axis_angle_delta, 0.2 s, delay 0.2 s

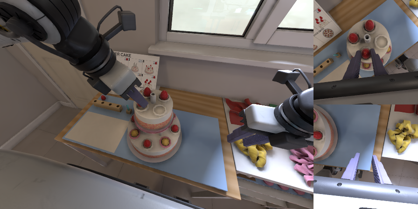R 347 -199 225, 18 0 -98, -1 -100 0, 36. L 362 135 305, 36 -21 -91, -50 -86 0, 29. Base. Camera 146 20 553, 64 17 -75, 26 -97 0

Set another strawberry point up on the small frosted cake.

right position: 0.0 0.0 0.0
left position: 0.1 0.2 -1.3; gripper: 3.6
base: 0.0 0.0 0.0
